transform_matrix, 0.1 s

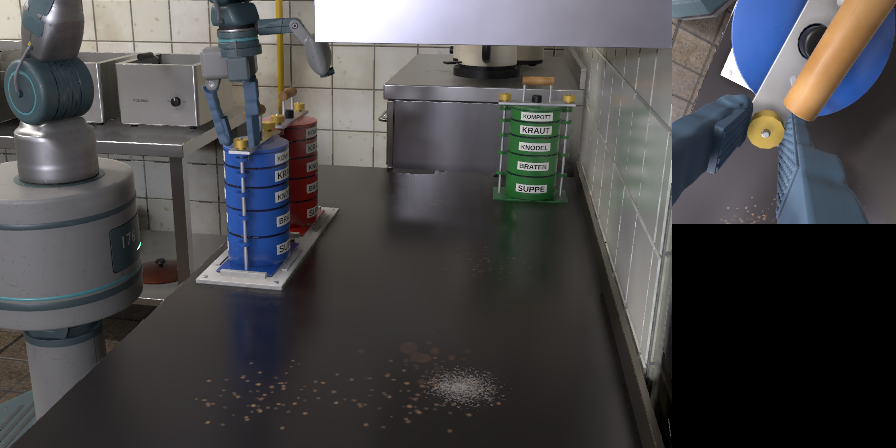R 472 -214 238, 7 1 -100, 99 12 7, 24. Base. Camera 770 -1426 505, -12 94 -32, 99 13 0
matrix: -0.124 0.990 0.065 0.472 0.992 0.124 0.009 -0.214 0.001 0.066 -0.998 0.238; gripper: 0.024
base: 0.000 0.000 0.000

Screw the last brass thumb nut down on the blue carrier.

matrix: 0.421 0.905 0.067 0.471 0.907 -0.420 -0.027 -0.221 0.003 0.073 -0.997 0.238; gripper: 0.000
